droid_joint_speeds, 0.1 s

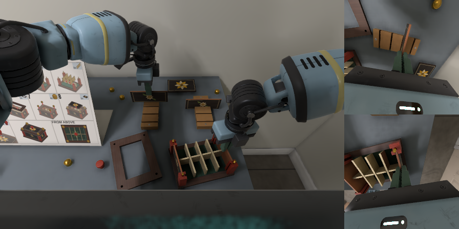R joints 115 36 -127 121 -91 60 67, 355 -170 68, 0 0 -100, 23 -97 0, 3. L joints 105 9 -114 57 -72 75 -45, 573 89 110, 0 0 -100, 100 1 0, 3. Torso joints 515. Base. Head 0 50. Camera 92 0 542, 64 0 -76, 0 -100 0

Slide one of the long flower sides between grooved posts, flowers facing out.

[-0.02, 0.02, 0.02, -0.05, 0.07, -0.01, -0.08, 1.00, 0.00, 0.00, 0.00, 0.00, 0.00, 0.00, 0.00, 1.00, 0.000, 0.000, 0.000, 0.00, 0.00, 0.00]
